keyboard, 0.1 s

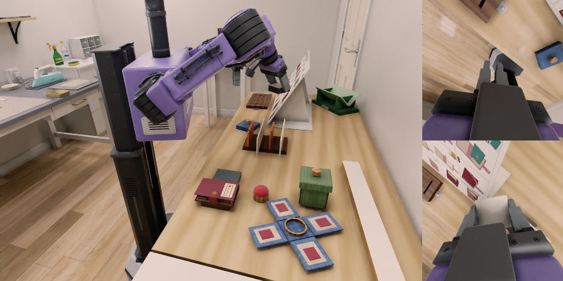R 256 300 999, 43 87 25, 51 0 -86, 60. L 105 352 1261, 0 100 0, 16 0 -99, 13. Base. Camera 1303, -2 47 88, 100 5 0

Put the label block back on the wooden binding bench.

R> x10 B 7 0 2.5
